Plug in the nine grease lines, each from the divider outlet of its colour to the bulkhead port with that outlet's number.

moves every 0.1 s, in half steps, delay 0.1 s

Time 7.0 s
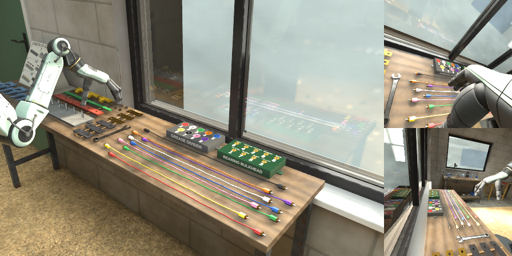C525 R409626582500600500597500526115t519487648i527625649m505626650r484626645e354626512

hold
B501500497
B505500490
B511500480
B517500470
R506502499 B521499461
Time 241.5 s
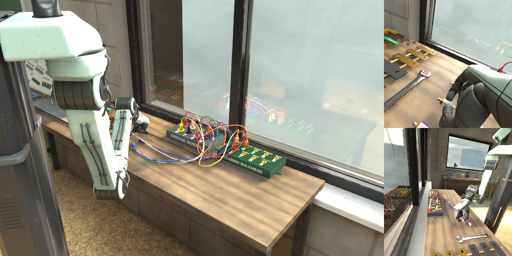C525 R433679608471594518554500584001t522541629i524568631m508553579r486550571e433669495

hold
R507478497500494500500t501506497i501494497m500500501
R514456495500488500500t502509496i502491496m500499500
R526438492500482497500t502510495i502490495m500500499r500501499
R541428485497474493500i502491495m500500498
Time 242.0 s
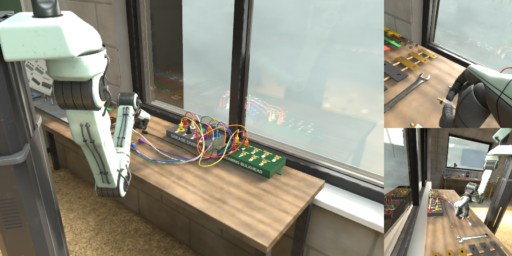C525 R435672607470594516549500587000t522541629i525568631m508553579r486550570e434669497

R563422474495464484500t501511495i501490494m500501498r500501498
R583426464492458474500t502512495i502489494
R598438457492456467500t502512494
R605450455495456462500t502513494i503488493m500500501r500500501
R607462452498456459500t502513493
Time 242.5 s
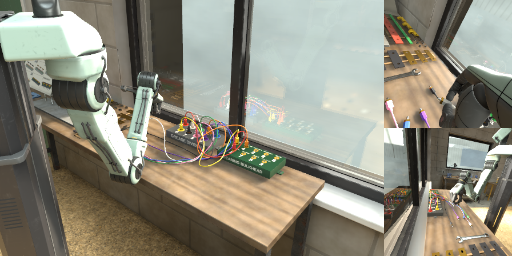C525 R457654598488599504515498599001t523541629i525568631m508554576r486552568e445663509

R610470451501456458500t502514493i502487492r500499502
R611478452505458456500i501486491m500499501
R611482452507460456500t502514493
R611486452510460455500t502515492i497486490m500500499r500500499
R614488452513460455500t504514492i493489493r500501498
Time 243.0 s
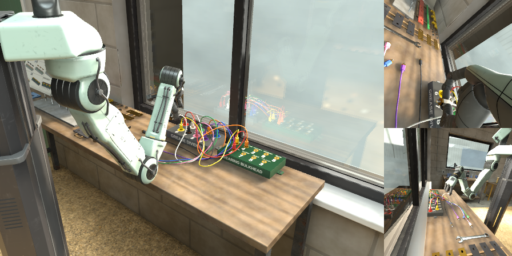C525 R489647585526596512473496596000t521542629i535565630m508553578r486551570e458661508

R617492454517460456500t505510494i492492495m500501498
R617494454519460460500t506509495
R615496457523460462500i495491495
R613498461524462463500i500492495
R607504464526464467500t502510495
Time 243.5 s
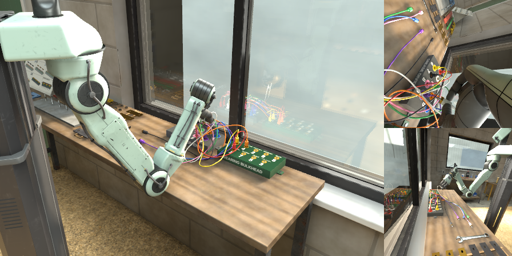C525 R519644575548578540440496580001t524541629i525567631m508554576r486552568e469662495

R605508468527466470500
R602512472527470473500i501492496
R594518477526474477500
R587524479525476479500
R581530484524480480500t501512495i502490495
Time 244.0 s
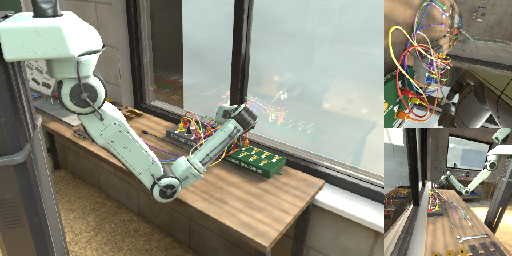C525 R547645567548550572418497557001t524541629i524567631m508554576r486552568e480660484

R573538491522484484500t501511495i502491495
R567544497519488487500t501514493i502489493
R556548501515494489500t502516492i503486492
R542552503511498491500t502518491i503485491
R527546507506500495500t502519489i503483489
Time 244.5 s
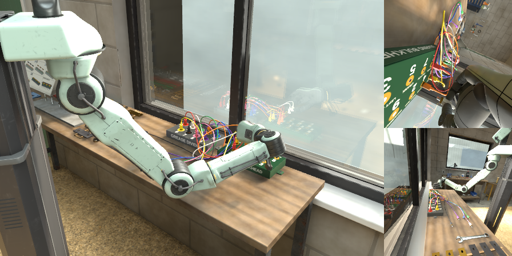C525 R567655566542527587410499544001t524541629i525568631m508554576r486552568e490654481

R515532506502504497500t503520488i501481487
R505518504
Rt503517491i503484490r500500499
Rt502513493i502488493m500500498r500501498
R500500500t502509495i502492495
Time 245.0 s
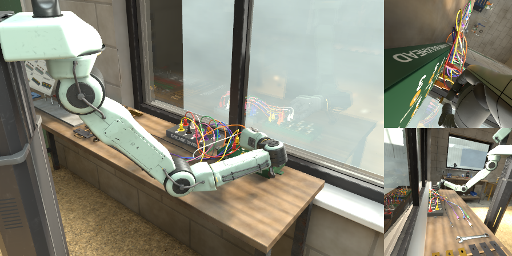C525 R571662567543523587411500545000t524542629i524568631m508554576r486552567e492653482

R502502501m500500499
R500510503501500498500t501509495m500500501r500500501
R499520502502500494500
R497524500
R500520500501500496500
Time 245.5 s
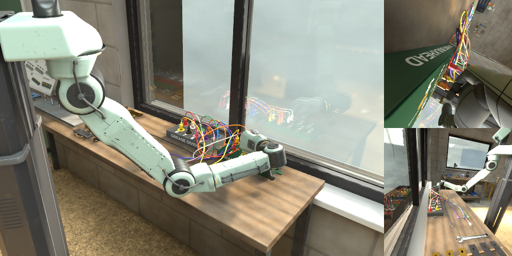C525 R571666567544521587411502545001t524541629i525568631m508554575r486552567e491653482

R500516500
R500514500
R500512500
R500512500
Rt501511495i501489495r500499500
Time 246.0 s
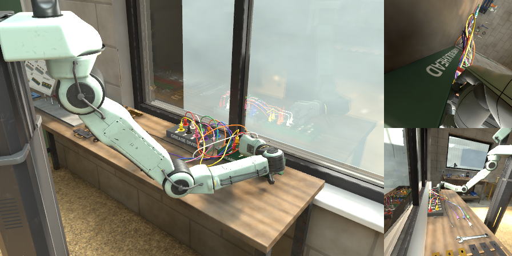C525 R571669567544520587411503545001t524541629i525568631m508554575r486552567e491654482

R502508501t502513493i502487493
Rt503515492i503486492
Rt503517491i503484490
Rt503519490i503482489
Rt503519489i500480486
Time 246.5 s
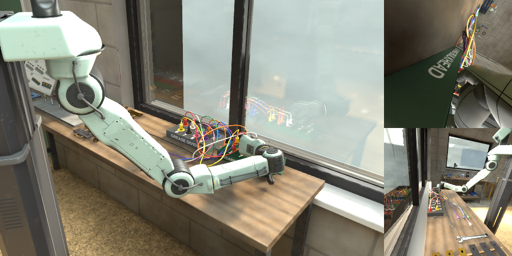C525 R570670568544520587411503545000t523542628i529568632m508554575r486552567e491653482

Ri501480487
Rt505523487i505478485
Rt506529481i506473479
R502506501t506530480i506472478
R502506501t506531479i507470477
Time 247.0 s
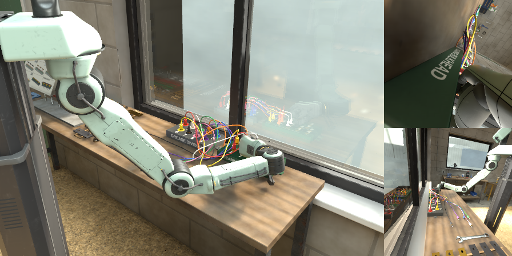C525 R571670567544521587411503545000t522542629i524568631m508554575r486552567e491654481

R502510501
R503514500t507531479
R503516500
R504518501
R504518501
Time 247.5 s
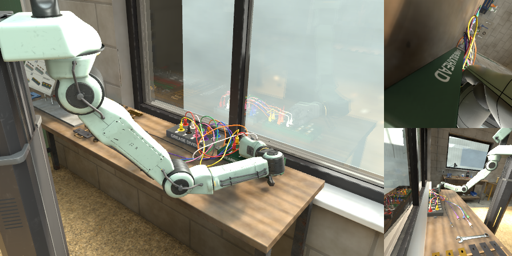C525 R571671567544520587411503545000t522543629i525569632m508554575r486552567e491653482

R504518501
R504522501
R504524501t505530479
R506526502
hold
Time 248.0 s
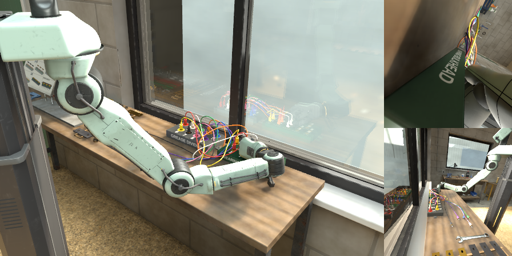C525 R571672567544520587411503545000t521543629i524569632m508554575r486552567e491653482

hold
R503514502
R502506501
R502500501
R502496501
R502496501
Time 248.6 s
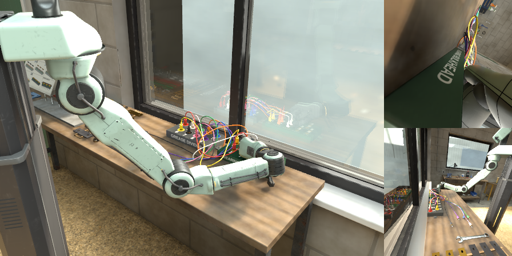C525 R571672567544521587411502545000t521543629i524569632m508554575r486552567e491654481

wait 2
Rt502517491i503483490
Rt499500500i500499500
R502498501t500499500i500501500
Ri499501500
Rt500499500i500501500
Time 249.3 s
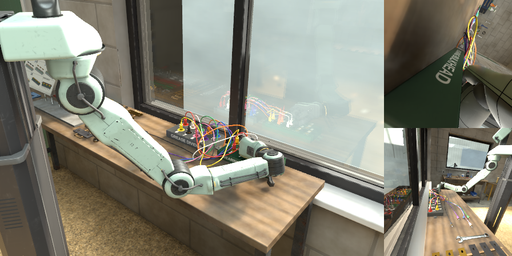C525 R571671567544521587411503545000t522542629i525569632m508554575r486552567e491654481

Rt500498500i500501500
Rt500495500i499505500m500500501r500500501
Rt500491500i498509499m500499506r500498506
Rt500494500i498509499m500499507r500497508
Rt500497500i499504499m500500507r500497508
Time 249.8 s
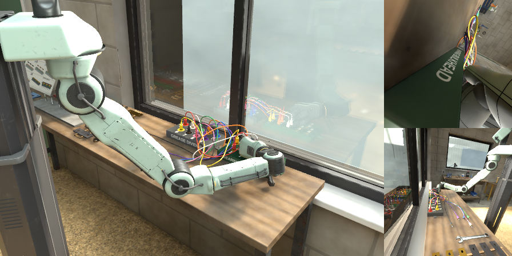C525 R571671567544521587411503545011t522535629i523577631m508553579r486550570e491653481

Rt500501500m500500507r500499506
Ri500498500m500500506r500500505
R498500499m500499505
R497500498
R494498488
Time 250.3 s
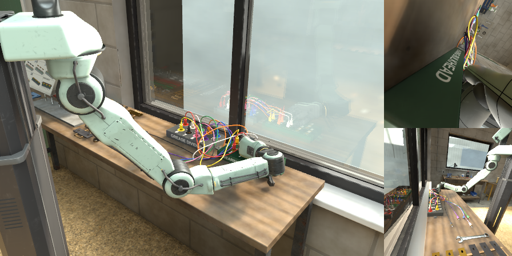C525 R571671567544521587411503545011t522535629i523578631m508553588r486548579e491654481

R488494476m500500501
R476486465496498502500
R465472457491494506500
R455460467484496508500
R445452490477500511500
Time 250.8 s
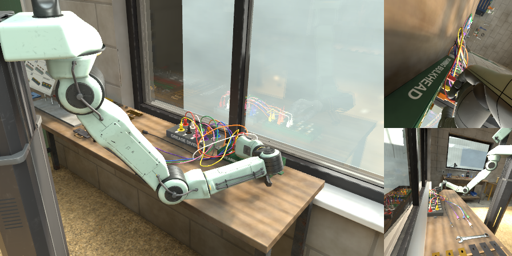C525 R566668560542524587410503543011t522535629i523578631m508552589r486549579e487657478

R440448508473502513500
R434450523472508514500
R428456534474518516500
R423460541475522517500
R419464547474528518500
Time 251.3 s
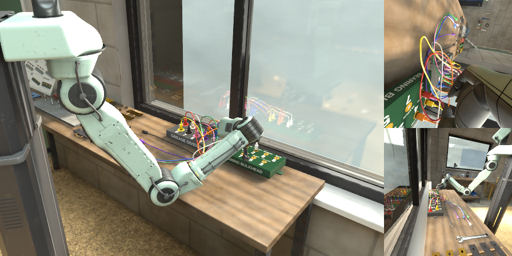C525 R547655563545552573414503551011t522535629i523578631m508552589r486549580e479661481

R414472554475534521500
R412478557475538524500
R409484557477540525500
R410488559478542526500
R409494560480544530500
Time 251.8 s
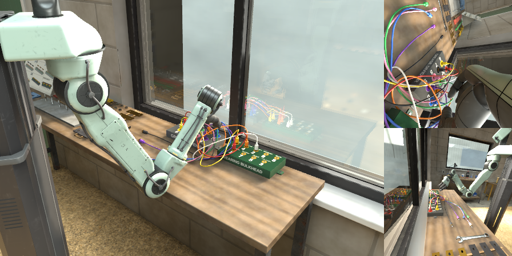C525 R523650576551576540437502577011t522535629i523578631m508552589r486549580e469663493

R407500563483548534500
R407508563485550538500
R407514563488550541500
R409518565491550540500
R410524563495550541500
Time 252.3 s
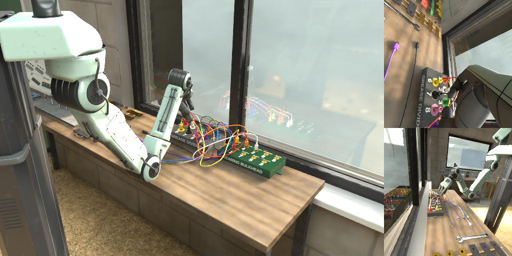C525 R496652593532595506478501598011t522535629i523578631m508552589r486549580e460659509

R409530560499550542500
R410538559504550542500
R412542560508548543500
R414550557512546541500
R421554551515542538500
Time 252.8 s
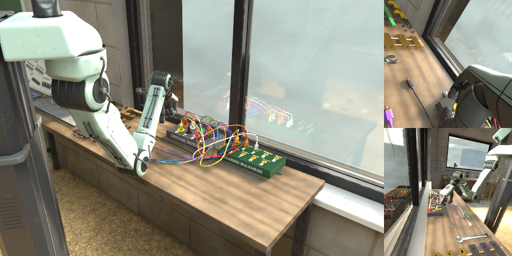C525 R470662609493600501525501597011t522535629i523578631m508552589r486549580e450659515

R433554541514532532500
R449552532514524525500
R468546521511514518500
R479538512507506510500
R491522506504504505500
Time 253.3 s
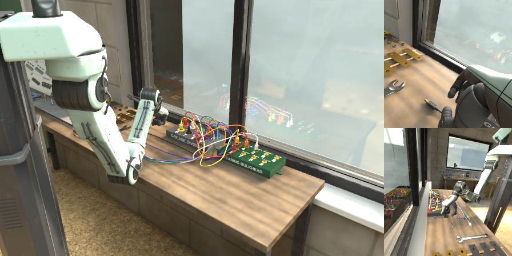C525 R454676619471595515547501588011t522535629i523578631m508552589r486549580e443663509

R499506502503502502500
R501500498
hold
R500500500
R492504504
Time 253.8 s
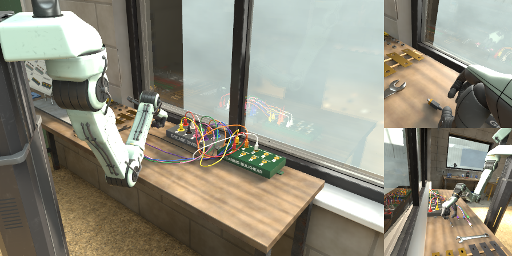C525 R453677620470594516548500588011t522535629i523578631m508552589r486549580e442664507

R483510507
R479516509500498500500
R477520511
R481522509
R489522505
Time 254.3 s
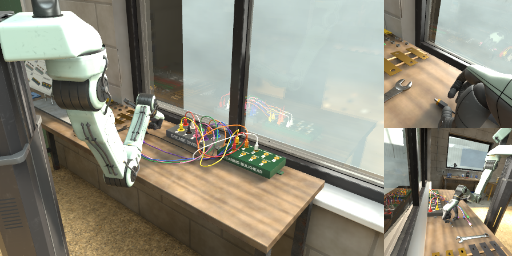C525 R449681622470594516547500588011t522535629i523578631m508552589r486549580e440664507

R496516502
R499510502
R500506500
hold
R500500500
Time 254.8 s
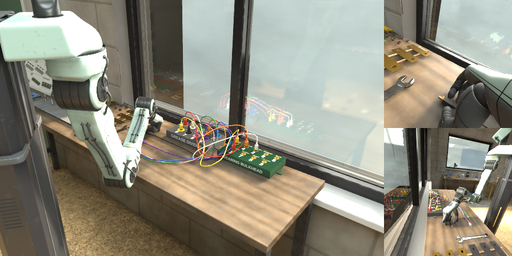C525 R447685623470594516547500588011t522535629i523578631m508552589r486549580e439665506

hold
Rt500501500i500498500
Rt501504500i501495500
Ri501495500
Ri500495500
Rt500502500i501495500
Ri501495500
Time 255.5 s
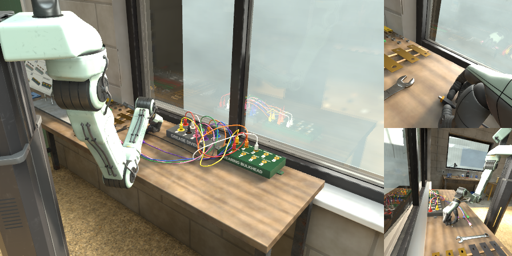C525 R447685623470594516547500588004t523539629i524572631m508552589r486549580e439665506

Rt500499500i500500499
Rt500500498i500498498m500500499
Rt500502498i500497498m500500497r500500497
R500498500i501495499m500499496r500500496
R500494500t500503499m500500496
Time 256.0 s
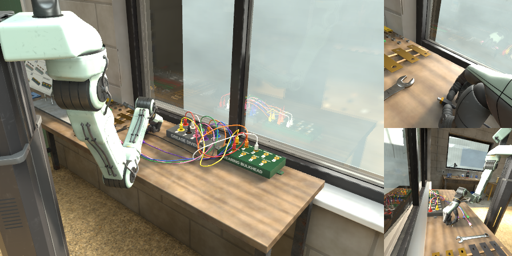C525 R447685623470594516547500588003t522539628i524569630m508553588r486549579e439665506

R500488500m500500496r500501497
R500482500t500504499i500496499r500501497
R500476500t500505499i500496498m500500496r500500497
R500472500t500504500i500497499m500500496r500501497
R500482500r500501497
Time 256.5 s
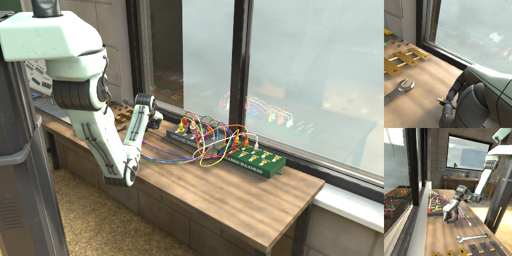C525 R447681623470594516547500588001t522540628i525567631m508552583r486549573e440664507

R500494497t501503499m500501498
hold
R500500500
R502498501t501504498i501496497
R506480499498494499500t501507497i502493496
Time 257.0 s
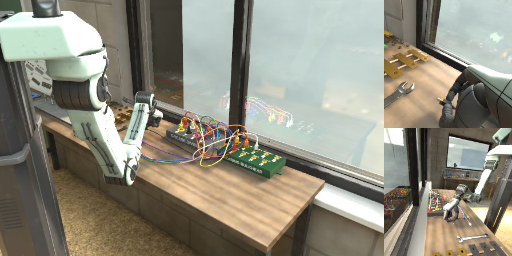C525 R447679622470594516547500588001t522540629i524568631m508553579r486550570e440664508

R512460494500488497500t501509496i502491495m500500499r500501499
R522442486497480493500m500500498r500501498
R534432477494472488500t501510496i501490495r500501498
R553426464492464480500t501512495i502488494m500501498
R569428449492456470500i502488493r500500499
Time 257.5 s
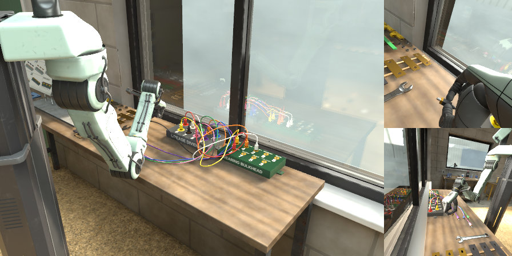C525 R452667619473596510534499594001t523541629i525568631m508553577r486551569e444661514

R579434439493452463500t502513494i503487492
R585444433495452459500m500499501
R588456430500452456500t502514493i503486491r500500501
R590466427503452455500i500485491m500499502
R594474425507454453500i500485490r500499502
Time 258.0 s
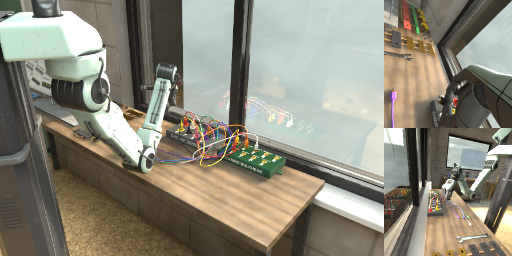C525 R475651603506600502491498600000t523541629i528567631m508553577r486551568e455656518

R596480426511454454500t502515492i501484490
R598486426516454455500
R600490427519456457500t503516491i504483489
R599496428522458459500
R598500433524458463500t503517491m500500499r500501499
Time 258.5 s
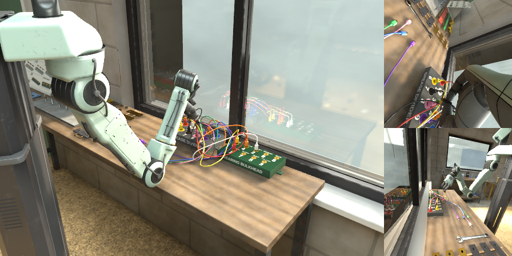C525 R506645582544585530445499584000t523541629i524567631m508553578r486550570e464660504

R595504438526462467500t502518490i504482488
R594508442528466471500m500501499
R593516447530468472500t502519490i504481487m500501499r500500499
R591522453530470475500t502516492i503483489m500501498r500500498
R589528456529472477500t502512494i503487492m500501498r500501497
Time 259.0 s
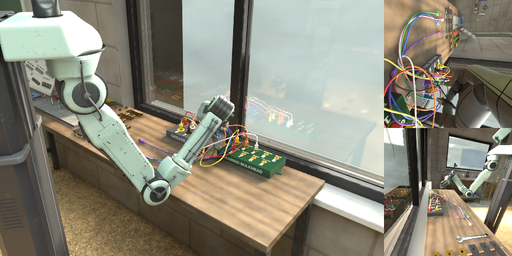C525 R532646567548557567420499559000t523541629i525567631m508554577r486551569e471664485

R584538462530476480500t501509496i501490494r500501498
R580546472529482481500
R567552482525490483500t502511494i499488492r500500501
R550554492518496489500t502513493i502486491m500499500
R533546499513500492500t502516492i502485490
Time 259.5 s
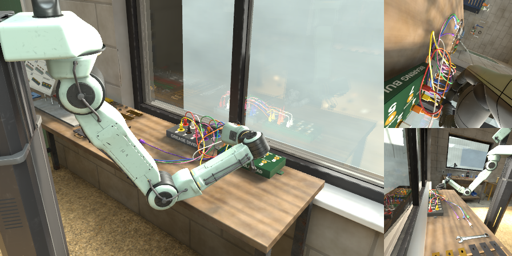C525 R553657560542529586410499544001t523541629i527567631m508555575r486552567e478662478

R520532502506504495500t503517491i501483489
R509520504502504497500t503519489i503481487
Rt503518491i504483489
Rt502513494i503487492r500500499
Rt501509495i502490494
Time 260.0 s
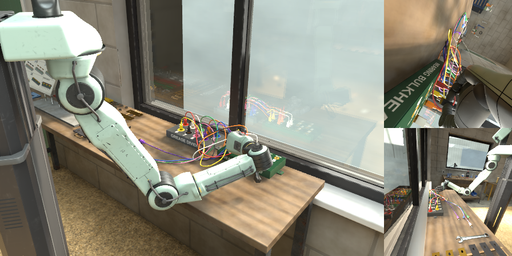C525 R557663560544523587411500545000t523541629i525567631m508554575r486552567e479662477

hold
Rt501509496
Rr500500501
hold
hold
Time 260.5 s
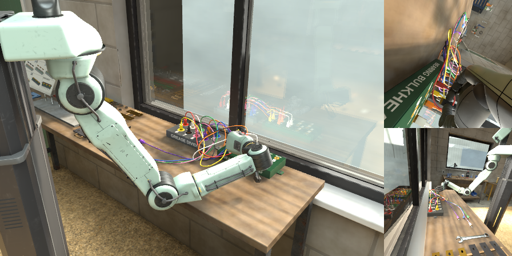C525 R557663560544523587411500545001t523540629i525567631m508554575r486552567e479662477

hold
R500502500
R500512500500500503500
R498522499499500504500
R498522499499500504500
R500520500
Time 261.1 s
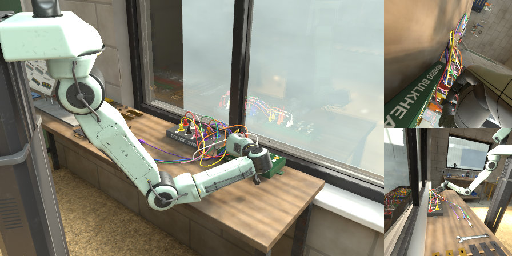C525 R557666560543524587411498545001t523540629i525567631m508554575r486552567e478662477

R500516500
R500514500
R500512500
R500512500
Rt503512495i502489493
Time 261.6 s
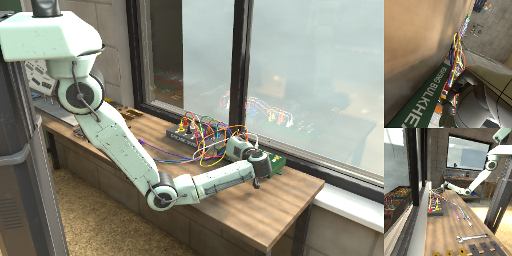C525 R557669560543524587411498545001t522540629i525567631m508554575r486552567e478662477

Rt503514493i502487491m500500501
Rt504516492i503485490
Rt504518491i503483489
Rt505523487i505479485
R498506499t506531480i507473478
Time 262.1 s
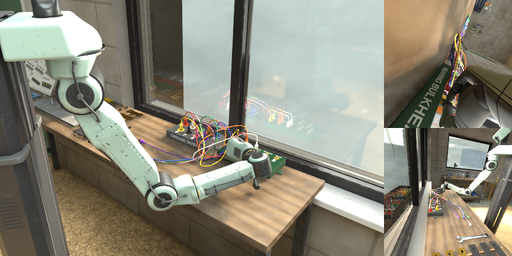C525 R557670560543524587411498545001t522541629i525567631m508554576r486552567e478662477

Ri507472477
R500510500t506532479i507471477
R500512500
R500514500
R500516500
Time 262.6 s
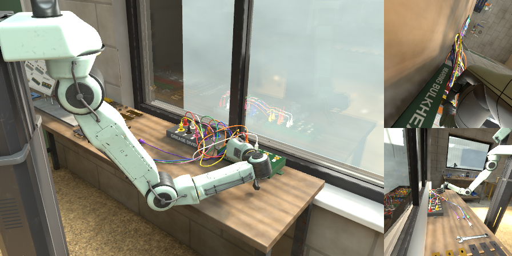C525 R557670560543524587411498545000t522542629i525567631m508554576r486552567e478662477

R502520501
R502520501i508470475
R503518500
R503522500
R503524500
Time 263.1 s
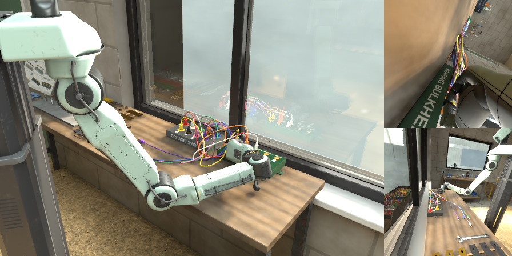C525 R557671560543524587411498545000t521542629i524568632m508554576r486552567e478662477

R503526500
R503526500
hold
hold
R503514500
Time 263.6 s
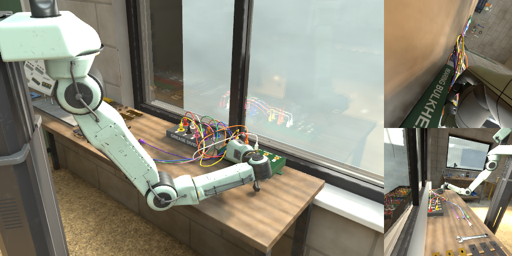C525 R557672560543524587411498545000t520543629i524568632m508554576r486552567e478662477

R500504500
R500498500
R500494500
hold
hold
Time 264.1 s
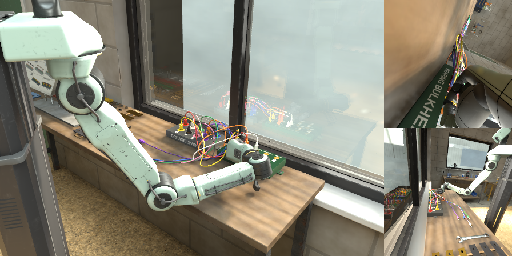C525 R557671560543525587411498545000t521543629i524568632m508554576r486552567e478662477

Rt506531478i508469476
hold
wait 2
R500500500
hold
hold
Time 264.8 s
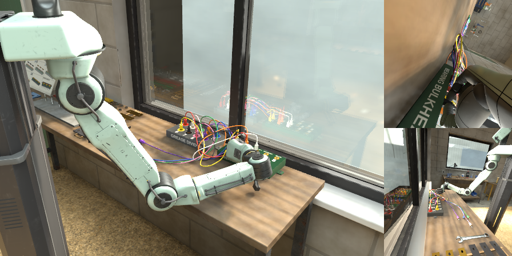C525 R557671560543524587411498545000t521543629i524568632m508554576r486552567e478662477

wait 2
Rt503518489i504481488
R497498500t500502499i500498499
Rt500499500i500501500
hold
Rt500499500i500501500
Rt500499500i500501500
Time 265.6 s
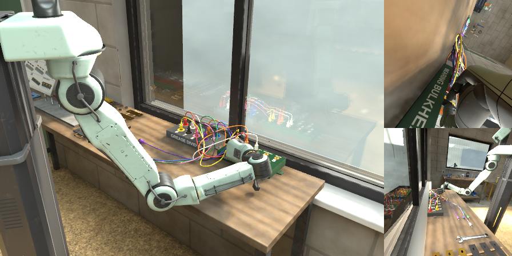C525 R557671560543524587411498545001t521541629i524569632m508554576r486552567e478662477

Rt500495500i499505500
Rt501492500i499508499m500499506r500498505
Ri499508499m500500507r500496508
Rt501497500i500504499m500500507r500497508
Rt500501499m500500507r500499507
Rm500499506r500500505
